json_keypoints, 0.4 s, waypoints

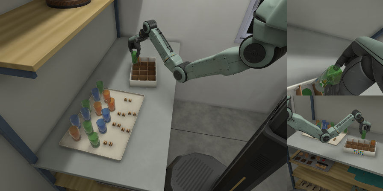R 809 -79 172, 2 0 -100, 100 -7 2, 25, tips 19 26 149, 19 86 150, 8 54 75, -13 52 68. Base. Camera -2 673 817, 50 -52 -69, -72 -70 1
{"arm": {"points": [807.3, -79.6, 291.8, 786.9, -77.8, 171.4, 831.8, -81.0, 172.2], "thumb": [19.2, 26.1, 148.6], "index": [19.4, 86.3, 150.0], "middle": [7.9, 54.1, 75.4], "ring": [-13.4, 51.9, 67.8]}, "base": [0.0, 0.0, 0.000]}

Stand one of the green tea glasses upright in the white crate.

{"arm": {"points": [828.0, -201.6, 282.8, 816.0, -200.5, 162.5, 845.8, -201.8, 163.2], "thumb": [19.7, 38.6, 146.5], "index": [21.5, 74.6, 148.0], "middle": [7.9, 53.7, 75.6], "ring": [-13.3, 52.0, 67.9]}, "base": [-0.1, 0.0, 0.000]}
